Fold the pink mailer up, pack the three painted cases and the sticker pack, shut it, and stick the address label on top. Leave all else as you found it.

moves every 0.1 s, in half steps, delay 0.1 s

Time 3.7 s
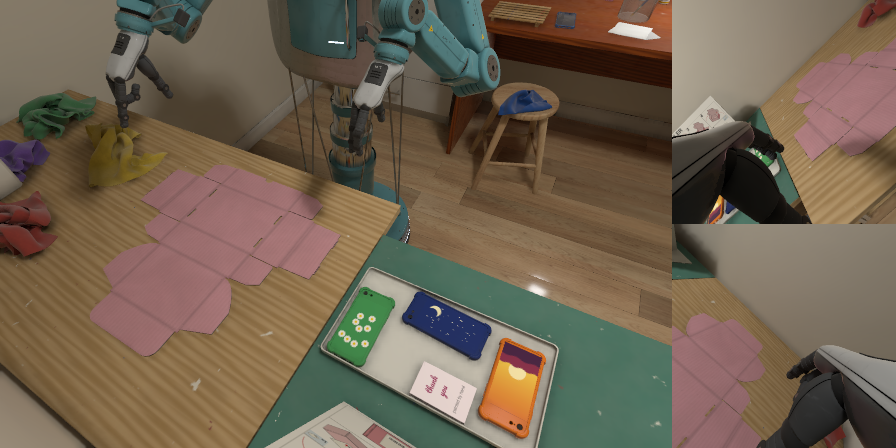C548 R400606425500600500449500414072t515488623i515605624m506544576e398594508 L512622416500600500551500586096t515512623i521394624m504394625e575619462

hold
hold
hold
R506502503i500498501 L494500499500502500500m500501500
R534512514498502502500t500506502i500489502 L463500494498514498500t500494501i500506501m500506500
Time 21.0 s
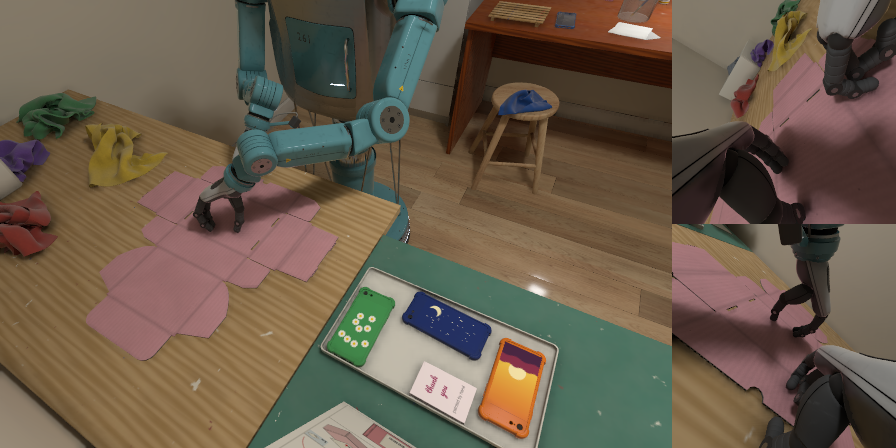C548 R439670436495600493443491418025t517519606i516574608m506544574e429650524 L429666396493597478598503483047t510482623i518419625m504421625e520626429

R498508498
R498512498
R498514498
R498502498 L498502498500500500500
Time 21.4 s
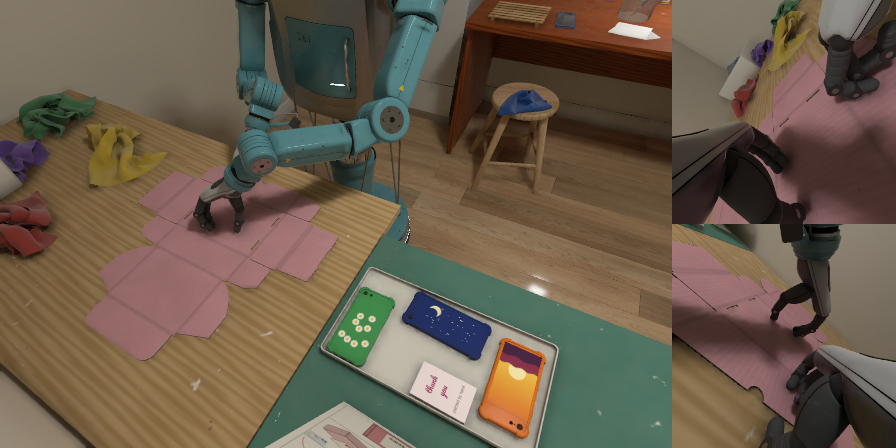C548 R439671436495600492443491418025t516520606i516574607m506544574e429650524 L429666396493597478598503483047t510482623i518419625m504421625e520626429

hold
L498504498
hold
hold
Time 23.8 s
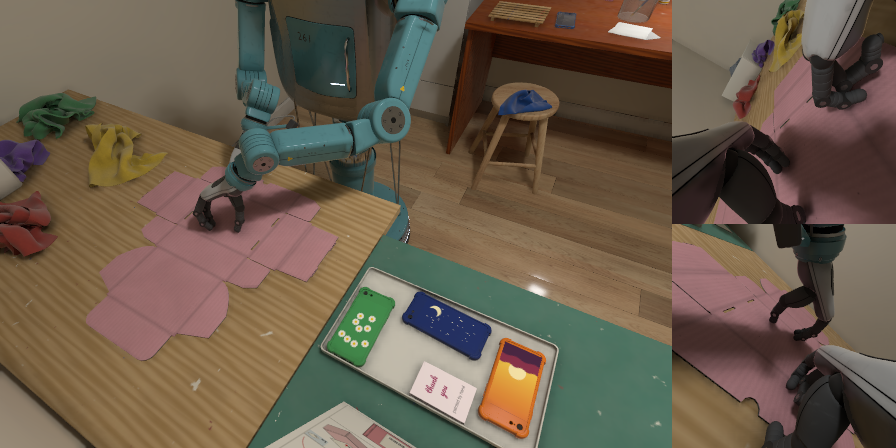C548 R437670433495600494443492418028t515516607i516574608m506544574e429649521 L429666397491597475598505483048t509485623i519421625m504421625e520627430

Rt504508497 L508548503
hold
Rt502507497
Rt502507497
R492502487
R492496487498500500500
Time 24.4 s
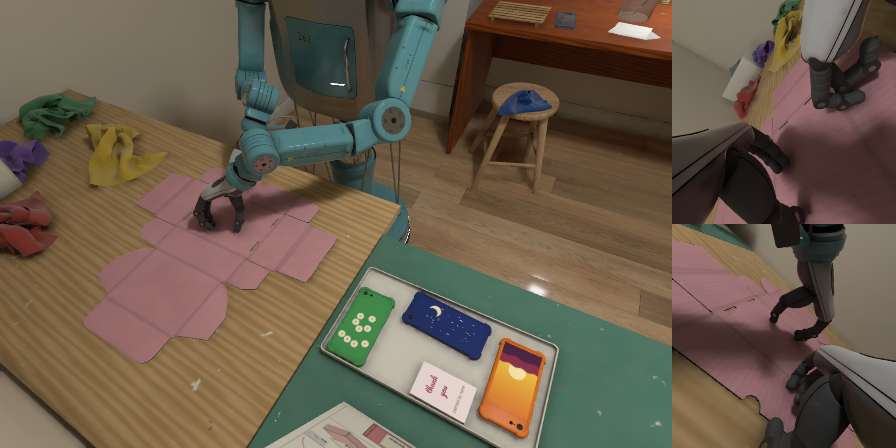C548 R437671433495600493444492418025t517519606i516574608m506544574e429649521 L428666397491596475598505483048t508485623i519421625m504421625e521627430

R492492487496500502500
R492492485
L510548503
Rt502507496
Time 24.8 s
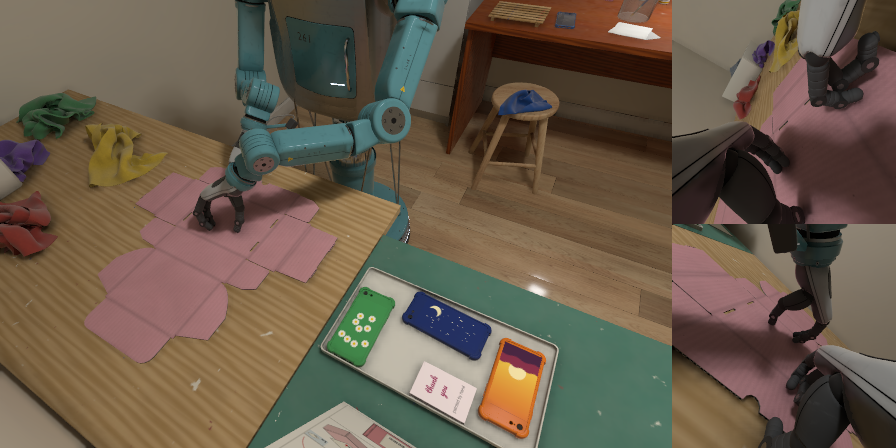C548 R437670433494600492444490417025t517519607i516574608m506544574e429649521 L428666397491596475598505483048t508485623i519421625m504421625e521627430

hold
R492498487
R491492487496502500500t502506495
R490486485
R490488485496500502500t502506495
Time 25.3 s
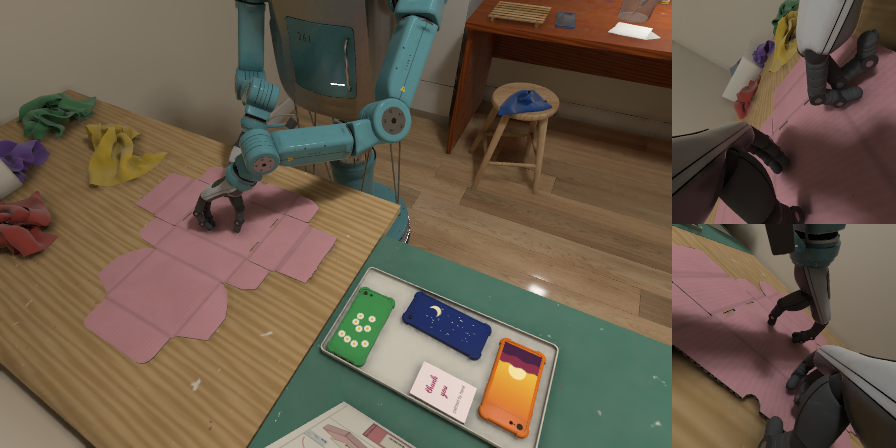C548 R437669433494599492444490418025t518519607i516574608m506544574e429649521 L428666397491596475598505483048t508484623i519421625m504421625e521627430

hold
R492498485498502500500t502505496
hold
Rt502504497
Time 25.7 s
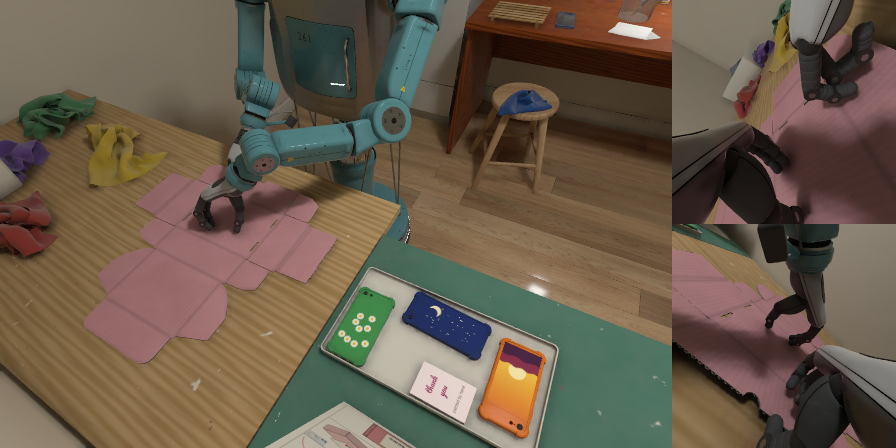C548 R437667433493599491445488418024t519521606i516574608m506544574e428649521 L428666397490596475598505483048t508484623i519421625m504421625e521627430

hold
R492494483496502500500
R492488483496502502500t503503497
R492490483
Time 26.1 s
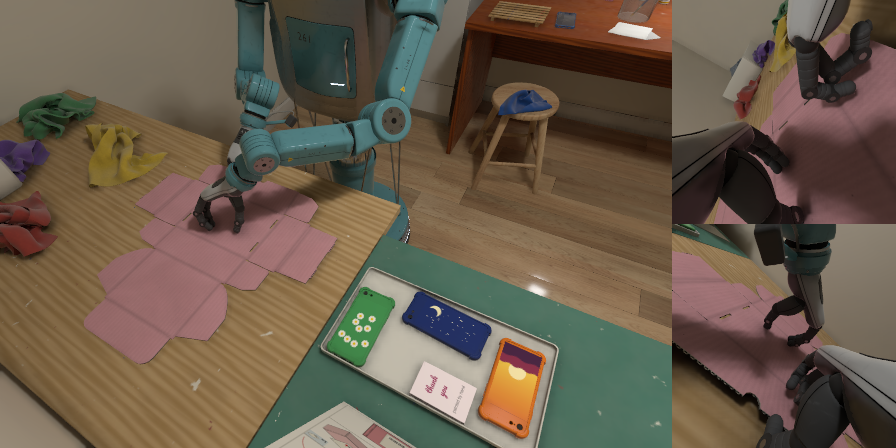C548 R437667433493599490444487418024t519520606i516574608m506544574e428649521 L428666397490596475598506483048t507484623i519421625m504421625e521627430

hold
hold
Rt503502498
R492498485
R492494483496500500500
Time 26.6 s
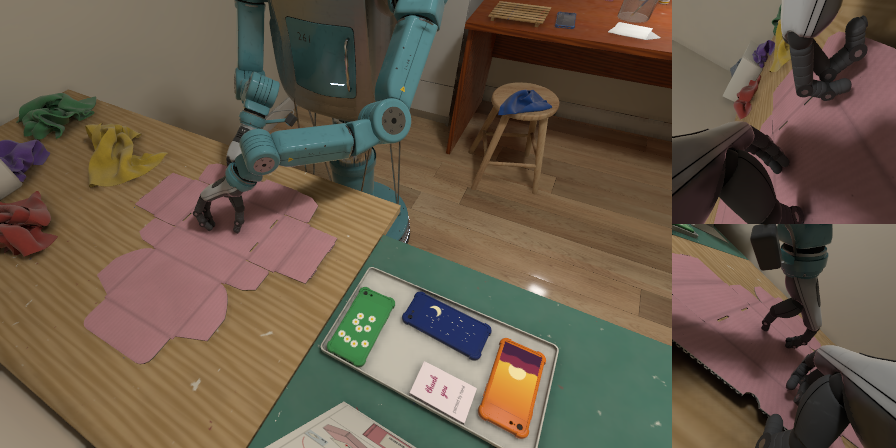C548 R436666433492599489444487418024t519520605i516574608m506544574e428649521 L428666397490596475598506483048t507484623i519421625m504421625e521627430

R494490483t502502498
R494488483496502502500
R492488483496502502500
R492492483
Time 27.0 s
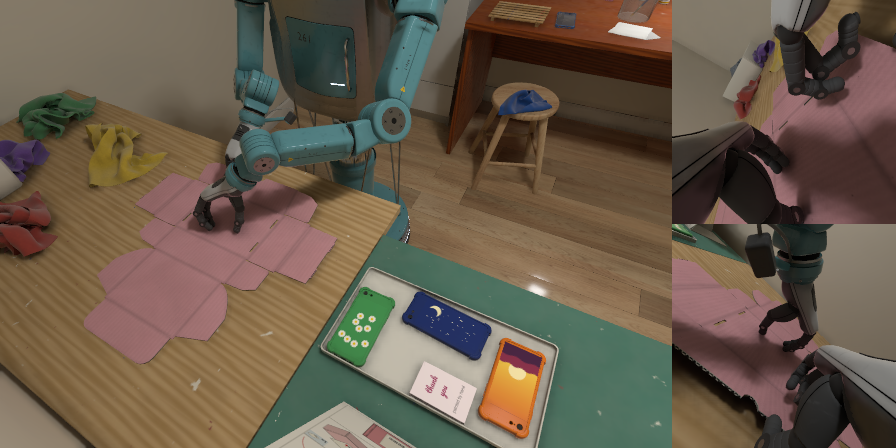C548 R436663432491599488445485418025t520519606i516574608m506544574e428649520 L428666397490596475598506483048t507484623i519421625m504421625e521627430

R492498485498502500500
hold
R494502487
hold
R492498485498502500500
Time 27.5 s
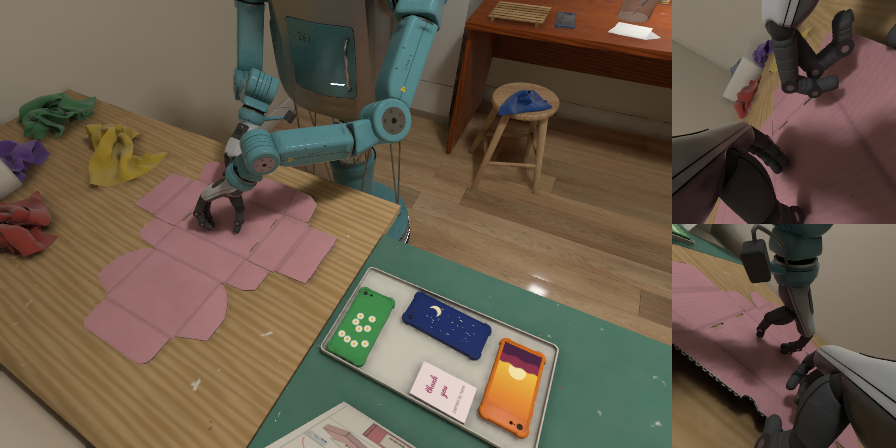C548 R436662432491599487445484418025t520519606i516574608m506544574e428649520 L428666397490596475598506483048t507484623i519421625m504421625e521627430

R492492483496502502500t501502499
R492490481
R492494483496502502500
R492498485
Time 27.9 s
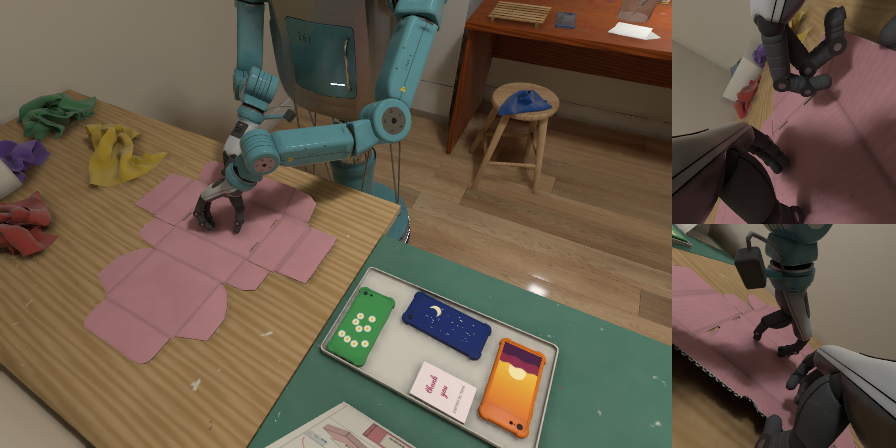C548 R435661431490598486445482418025t520519606i516574608m506544574e428648519 L428666397490596475598506483048t507484623i519421625m504421625e521627430

hold
hold
hold
R492502487498500500500
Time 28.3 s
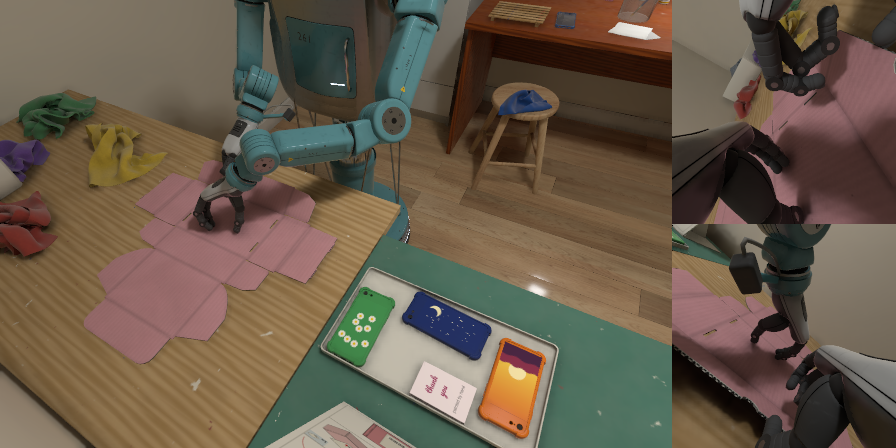C548 R435660430489598485445481419025t519519606i516574608m506544574e428648518 L428666397490596475598506483048t507484623i519421625m504421625e521627430

R492498483
R490494483496502502500
R490496483496502502500t502502499
R492500485
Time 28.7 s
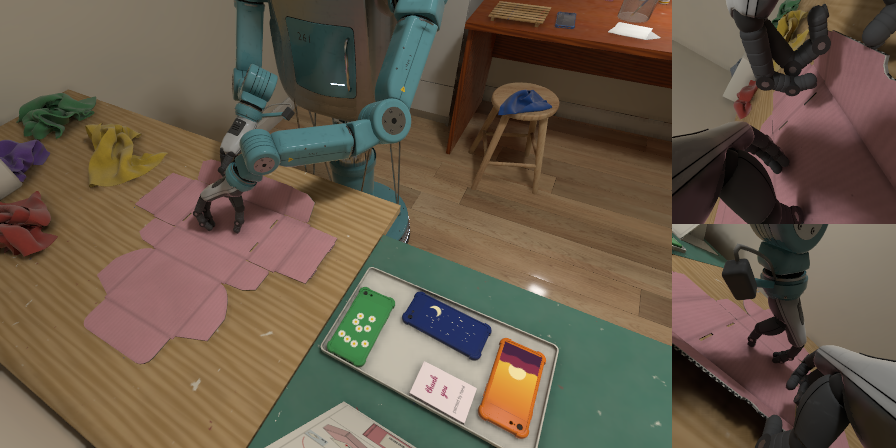C548 R434658429488598483445479419025t520519606i516574608m506544574e428648518 L428666397490596475598506483048t507484623i519421625m504421625e521627430

hold
hold
hold
R505514511t502501500e498504514
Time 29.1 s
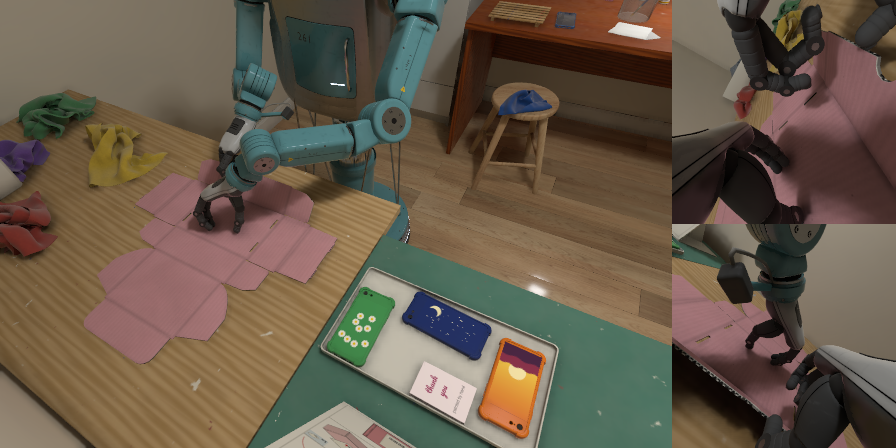C548 R434657428488598482445479419024t520520605i516574608m506544574e428648517 L428666397490596475598506483048t507484623i519421625m504421625e521627430

R517522528e500510532
R520530536t498499501e504514540
R518536532498500500500t496499501
R510544517492500505500t496499501
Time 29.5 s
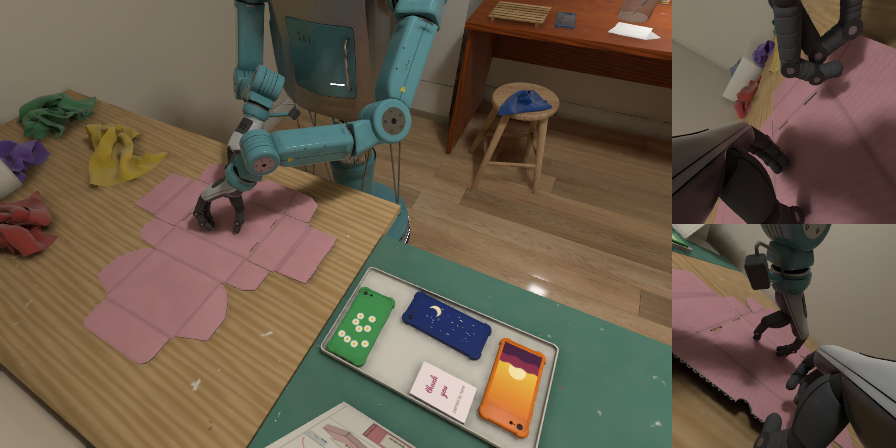C548 R437662434488598482445478420024t520520606i516574608m506544574e428649522 L428666397490596476598505483048t507484623i519421625m504421625e521627430

R500546500485500510500
R487532477489500507500
R477510458t499500500
R475478454500500500500t499500500
